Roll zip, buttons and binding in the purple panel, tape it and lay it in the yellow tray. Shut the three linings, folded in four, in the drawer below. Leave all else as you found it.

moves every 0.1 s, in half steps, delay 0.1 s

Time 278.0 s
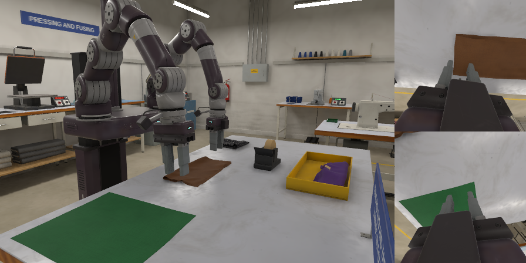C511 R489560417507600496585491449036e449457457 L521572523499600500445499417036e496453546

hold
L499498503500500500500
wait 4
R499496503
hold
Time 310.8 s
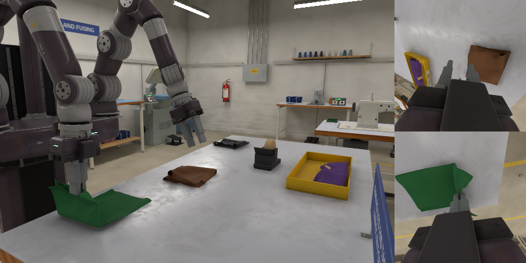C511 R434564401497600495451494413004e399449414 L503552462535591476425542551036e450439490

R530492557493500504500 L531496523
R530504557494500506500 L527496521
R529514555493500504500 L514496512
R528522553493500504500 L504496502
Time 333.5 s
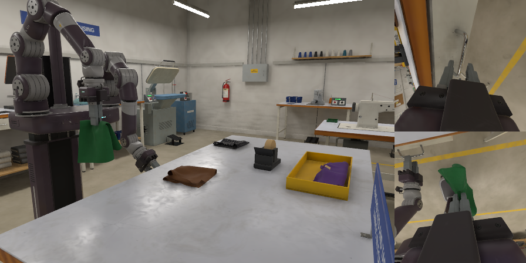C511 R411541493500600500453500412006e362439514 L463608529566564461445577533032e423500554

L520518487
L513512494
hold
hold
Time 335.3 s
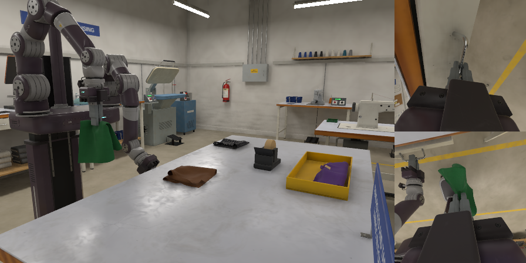C511 R411541493500600500453500412006e362439514 L463613529566564461444577532010e423506553

hold
hold
hold
L476500515503502505500
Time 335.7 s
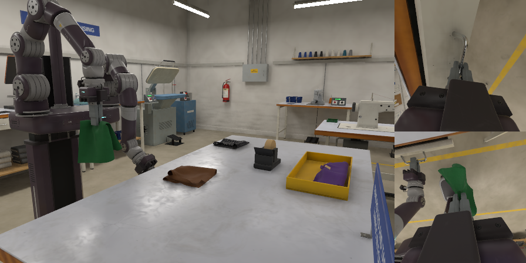C511 R411541493500600500453500412006e362439514 L462613530566565462444576532010e423506553

L456500524505502509500
L441500534508502514500
L436500537511500519500
L431500540514500519500
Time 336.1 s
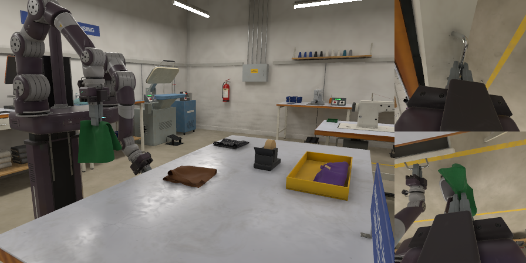C511 R411541493500600500453500412006e362439514 L453613534560571464438570535010e420503553

L432500539513502520500
L432500539514502522500
L432500539515500524500
L435500540515500524500
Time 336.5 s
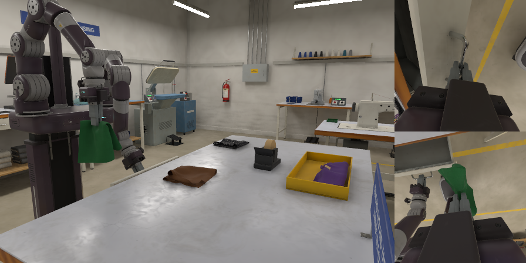C511 R411541493500600500453500412006e362439514 L440613542548583471428556541010e416497552

L440500537514502522500
L447500532513502520500
L454500528512500516500
L457500526511500514500
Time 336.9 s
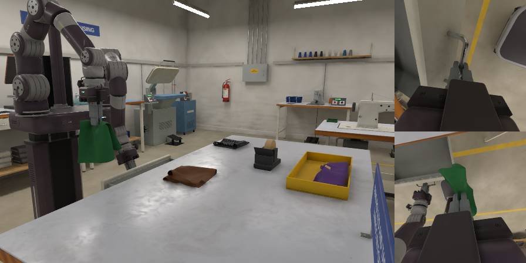C511 R411541493500600500453500412006e362439514 L429613549535591479421541546010e413492552

L464500522508502514500
L476500515505502509500
hold
hold
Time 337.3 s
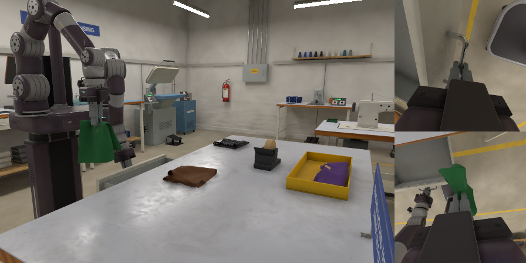C511 R411541493500600500453500412006e362439514 L423614552529594483419533547010e412490551

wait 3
L495500503501500502520
hold
L497500502
hold
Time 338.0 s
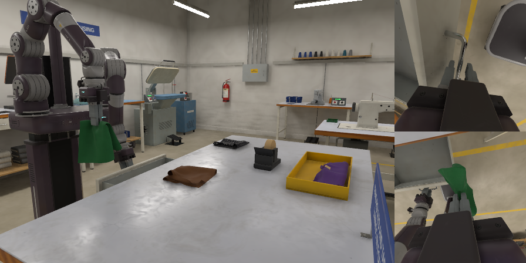C511 R411541493500600500453500412006e362439514 L423614553528595483418532548030e412490551

L501498502
L498486504
L491472505501500502500
L491460505506498510500
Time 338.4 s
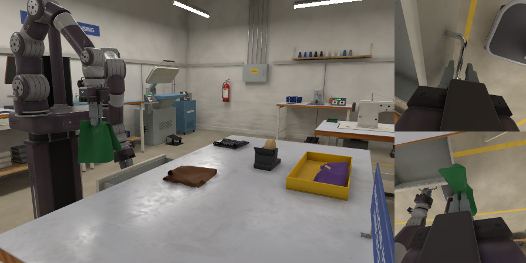C511 R411541493500600500453500412006e362439514 L423613553528595483418532548030e412489552

L493452507510494520500
L493448507513492525500
L494446509514492527500
L493446507514492527500
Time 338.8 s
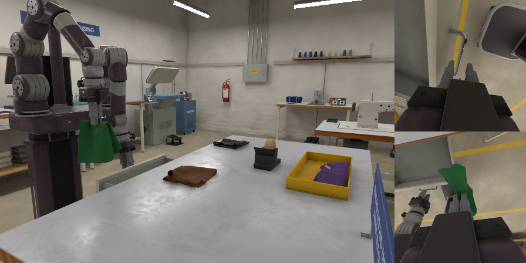C511 R411541493500600500453500412006e362439514 L421603554516598491413519546030e414476556

L495446508513490525514
L516450514508482516500
L536454520501476506500
Re500502500 L547456523501472502500e542456519
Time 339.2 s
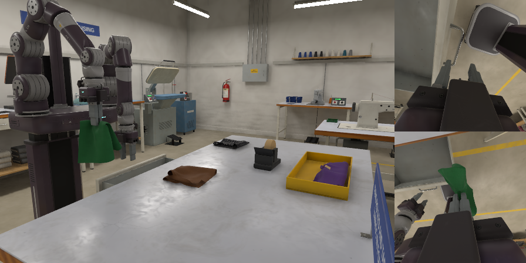C511 R411541493500600500453500412006e362439514 L422591556501600500408501539044e416464564

L550454524502470499500
L552454524500470500500
L553454529500468500500
L558452530502466499500
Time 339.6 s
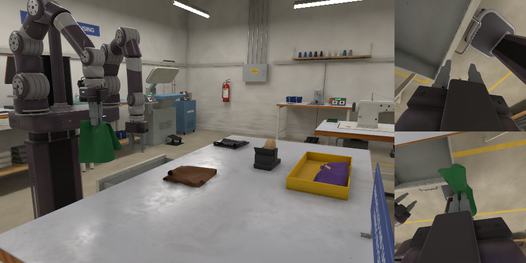C511 R411541493500600500453500412006e362439514 L433581561500600499402500518044e423455570

L564454529502464499500
L572460526502464499500
L580468524502464499500
L584478522500464500500
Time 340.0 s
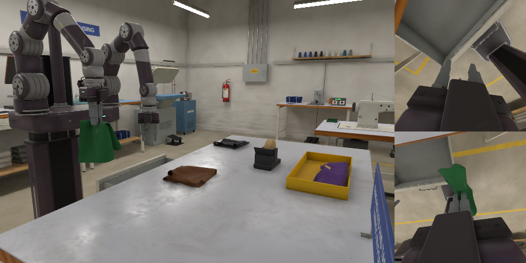C511 R411541493500600500453500412006e362439514 L447571567500600500400500492044e426449580

L584484519500464500500
L581488518502466499500
L579490517502468499500
L578492516501468497500
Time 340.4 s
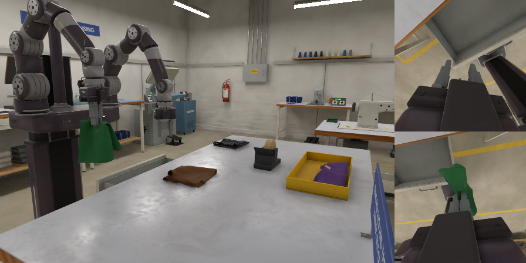C511 R411541493500600500453500412006e362439514 L465568571499600500406499467044e432450586

L572492514501470497500
L568492515501472497500
L567492513499472498500
L567496513498474497500
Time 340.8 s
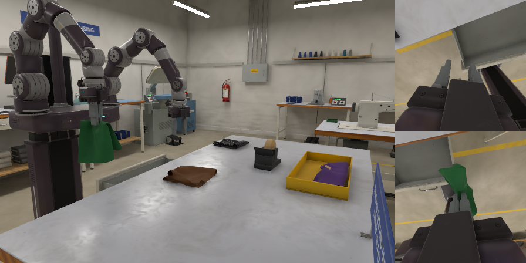C511 R411541493500600500453500412006e362439514 L482566574500600500416500446044e439454588

L572498514498476492500
L579498515498476489500
L587498515498474489500
L589498516496474490500
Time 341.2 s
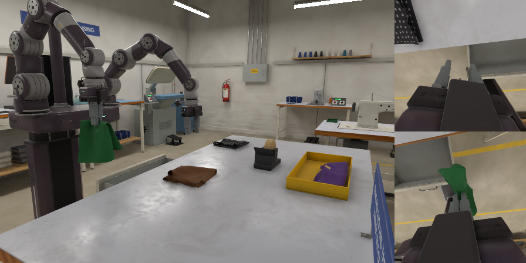C511 R411541493500600500453500412006e362439514 L498566577504600499428502431044e446460591

L589498516495474489500
L585498516495476489500
L571498513496478490500
L540498508
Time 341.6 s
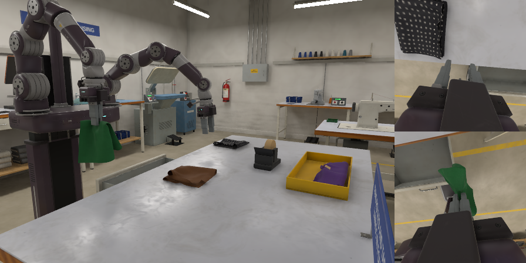C511 R411541493500600500453500412006e362439514 L517566581510599497443504418044e454470593

L513498502500496496500
hold
hold
B500501500
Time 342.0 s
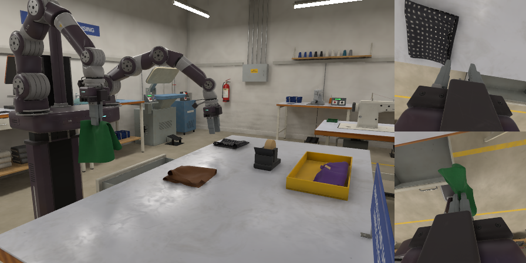C511 R411541493500600500453500412006e362439514 L523566582513599497448504415044e456473594

B503508500
B507521501
B511535501
B515546501
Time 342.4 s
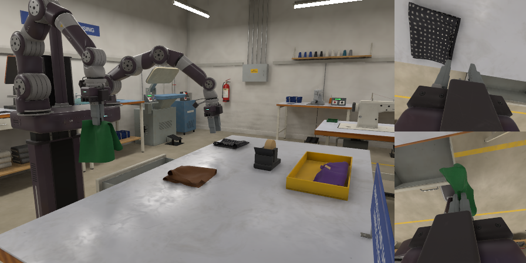C511 R413541495500600501453501412006e365439517 L525565583514599497448505415044e459473597

B517553502
B517554502
B516548501
B513538501
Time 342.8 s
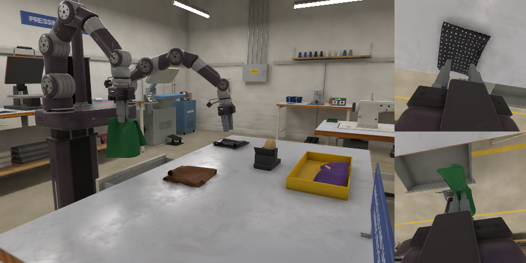C511 R433541512500600500453500411006e383439532 L544566601513599497449504414044e476473612

B508526501
B503512501
hold
hold
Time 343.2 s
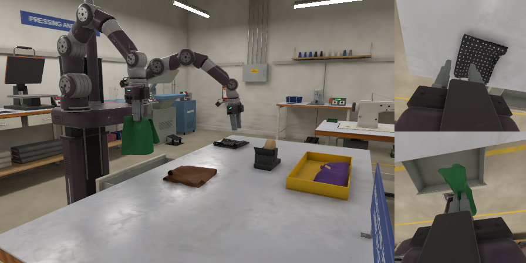C511 R443541520499600500454500411006e392439540 L554566610513599497449504414044e485472621

hold
hold
hold
hold
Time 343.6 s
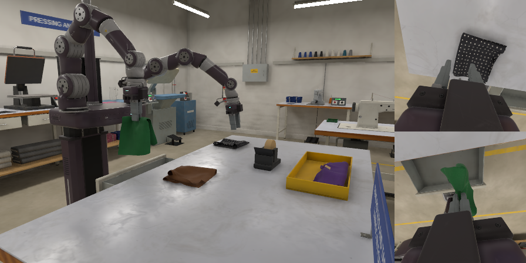C511 R442541519500600500454500411006e393439540 L552566609514599497449505414044e486473621

hold
hold
hold
hold
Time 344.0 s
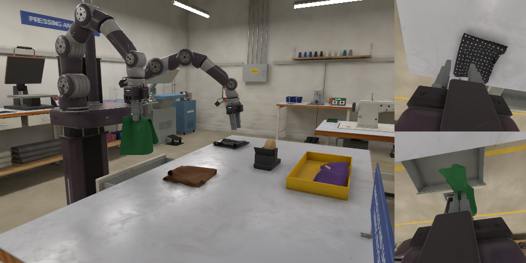C511 R442541520500600500454500411006e393439540 L553566609514599497449505414044e486473621

hold
hold
hold
hold
